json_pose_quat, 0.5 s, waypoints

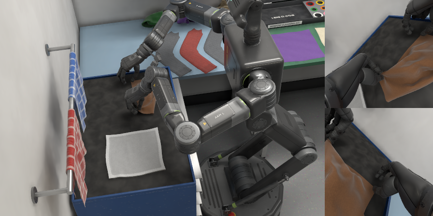R 515 -177 980, 23 6 -97, 94 25 24, 25, tips 15 27 125, 23 67 125, 7 67 125, -10 40 66, -22 39 59. L 492 17 991, -2 0 -100, -98 22 2, 0, tips 14 -37 125, 20 -50 126, 3 -49 125, -12 -47 122, -27 -49 109. Base. Camera 474 1300 2286, -5 -70 -72, -99 13 -6
{"right": {"position": [0.515, -0.177, 0.980], "rotation": [0.074, 0.604, 0.788, 0.096], "gripper": 0.025, "thumb": [0.015, 0.027, 0.125], "index": [0.023, 0.067, 0.125], "middle": [0.007, 0.067, 0.125], "ring": [-0.010, 0.040, 0.066], "little": [-0.022, 0.039, 0.059]}, "left": {"position": [0.492, 0.017, 0.991], "rotation": [0.008, 0.626, -0.779, -0.009], "gripper": 0.000, "thumb": [0.014, -0.037, 0.125], "index": [0.020, -0.050, 0.126], "middle": [0.003, -0.049, 0.125], "ring": [-0.012, -0.047, 0.122], "little": [-0.027, -0.049, 0.109]}, "base": [0.000, 0.000, 0.000]}

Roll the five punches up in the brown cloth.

{"right": {"position": [0.524, -0.179, 0.980], "rotation": [0.075, 0.604, 0.788, 0.096], "gripper": 0.027, "thumb": [0.014, 0.025, 0.124], "index": [0.024, 0.067, 0.125], "little": [-0.021, 0.039, 0.058]}, "left": {"rotation": [0.008, 0.627, -0.779, -0.009], "thumb": [0.018, -0.063, 0.115], "index": [0.019, -0.036, 0.120], "middle": [0.004, -0.043, 0.122], "ring": [-0.012, -0.048, 0.122], "little": [-0.027, -0.048, 0.109]}}
